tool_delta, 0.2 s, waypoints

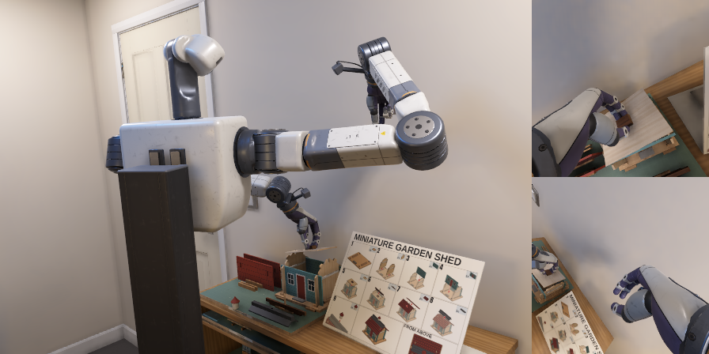R 310 79 1286, 0 100 0, 39 0 92, 14, tips 15 32 124, 23 61 126, 6 61 125, -10 40 66, -21 39 59. L 120 472 1484, 6 96 -26, -71 -15 -69, 16, tips 16 -32 124, 24 -63 125, 7 -63 125, -10 -43 56, -22 -42 51. Base. Camera 668, -1 15 99, 100 7 0

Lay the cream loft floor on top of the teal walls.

R501500500500500500501t500500500i500501500m500501500r500500500l500500499 L498499507500501500485t503472488i498512496m499515493r500500500l500500500 B500500500
